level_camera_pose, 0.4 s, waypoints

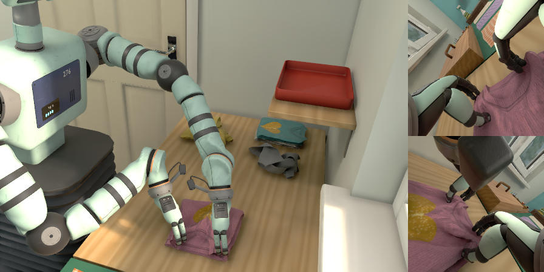R -51 697 647, 15 99 4, 35 -2 -94, 40, tips 13 13 104, 18 65 105, 3 66 105. L 59 696 614, 10 99 -2, -4 2 100, 40, tips 13 -13 104, 18 -66 105, 3 -65 105. Base. Camera 723, 1 52 86, 100 -2 0
R487674412515599504535498406040t500500500i500500500m500500500 L515674404510599498496502600040t500500500i500500500m500500500 B500500500

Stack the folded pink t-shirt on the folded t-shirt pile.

R487677412515599504535498406040 L515677404511599498496502600040i500501500
